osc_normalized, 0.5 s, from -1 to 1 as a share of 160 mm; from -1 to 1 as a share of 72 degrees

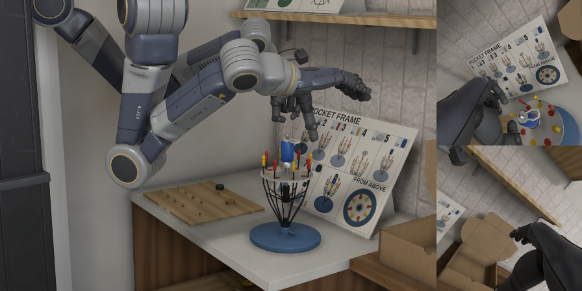R 380 -360 377, 57 -9 -82, 81 -14 57, 96, tips 15 -12 123, 21 106 124, 4 106 125, -13 107 122, -28 104 102. L 532 -82 296, 0 0 -100, -97 -23 0, 18, tips 17 -24 107, 17 -71 108, 6 -43 74, -10 -41 64, -22 -40 59. Base. Camera -487 -1110 597, 60 76 -24, 78 -62 0

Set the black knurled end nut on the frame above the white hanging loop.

[0.000, 0.000, 0.000, 0.000, 0.000, 0.000, -1.00, 0.000, 0.000, 0.000, 0.000, 0.000, 0.000, 0.000, 0.000, 0.000, 0.000, 0.000, 0.000, 0.000, 0.000, 0.000, 0.000, 0.000, 0.008, 0.000, 0.000, 0.000, 0.17, 0.010, 0.111, 0.096, 0.017, -0.131, 0.102, -0.006, -0.075, 0.202, 0.000, 0.007, 0.007, 0.005, 0.008, 0.007, 0.000, 0.000, 0.000]
